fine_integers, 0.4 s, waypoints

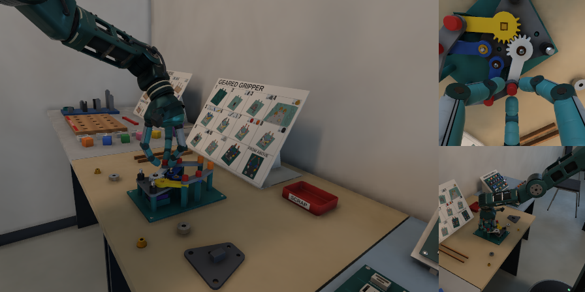R 573 -4 81, 0 0 -100, -20 98 0, 22, tips 0 -20 152, 17 10 152, -17 10 153. Base. Camera 203 -489 318, 73 61 -31, 66 -75 7
57257,-407,8130,3197,-31247,-60,2242,0,-1980,15227,1687,974,15244,-1667,963,15258,0,0,0

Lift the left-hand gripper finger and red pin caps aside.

57147,-365,8113,3204,-31236,-60,1232,0,-1480,15227,1337,774,15244,-1167,663,15259,-7,0,1
